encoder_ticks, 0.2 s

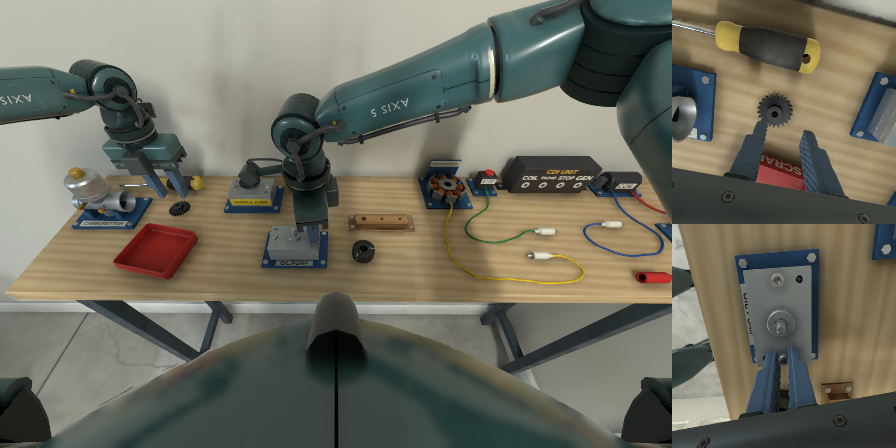R joints 108 4 -114 94 -72 67 164, 404 42 957, 0 0 -100, 99 15 0, 10. L joints 108 52 -120 85 -77 76 -152, 511 341 961, -1 -1 -100, -1 -100 1, 34. Torso joints 412. Base. Head 0 50. Camera 106 0 1335, 64 0 -77, 0 -100 0
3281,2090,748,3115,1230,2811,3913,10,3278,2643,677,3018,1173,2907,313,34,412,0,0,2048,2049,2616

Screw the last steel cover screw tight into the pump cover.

3263,2097,765,3113,1216,2829,3719,25,3279,2643,677,3018,1173,2907,313,34,412,0,0,2048,2049,2616
